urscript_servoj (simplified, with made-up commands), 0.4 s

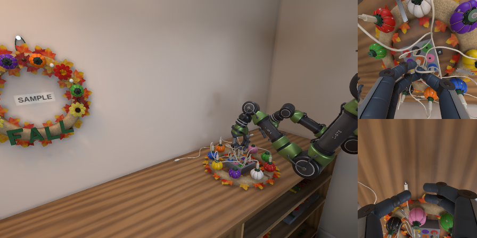R joints -24 13 106 -13 -75 -160, 573 -25 94, 9 6 -99, -99 -6 -10, 22, tips 0 -20 129, 12 19 131, -12 19 131. L joints 8 15 116 -21 -109 -129, 530 287 142, 3 -25 -97, 40 89 -22, 0, tips 0 4 144, 12 -10 148, -12 2 144. Torso joints 612. Base. Camera -89 1071 630, 81 -50 -31, -53 -85 -3
right: servoj([-0.4195, 0.2233, 1.8551, -0.2247, -1.3098, -2.7965])
right: rq_move(210)
right: set_thumb([0.000, -0.020, 0.129])
right: set_index([0.012, 0.019, 0.131])
right: set_middle([-0.012, 0.019, 0.131])
left: servoj([0.1386, 0.2585, 2.0183, -0.3689, -1.8984, -2.2579])
left: rq_move(255)
left: set_thumb([0.000, 0.004, 0.144])
left: set_index([0.012, -0.010, 0.148])
left: set_middle([-0.012, 0.002, 0.144])
set_torso([0.612])
set_base([0.000, 0.000, 0.0000])

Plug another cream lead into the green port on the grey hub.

right: servoj([-0.4401, 0.2261, 1.7769, -0.2517, -1.3084, -2.7940])
right: rq_move(211)
right: set_thumb([0.000, -0.021, 0.130])
left: servoj([0.1787, 0.1957, 2.0023, -0.3610, -1.8152, -2.2680])
left: set_thumb([0.000, -0.020, 0.130])
left: set_index([0.012, 0.015, 0.135])
left: set_middle([-0.012, 0.015, 0.136])
set_base([0.000, 0.000, -0.0002])
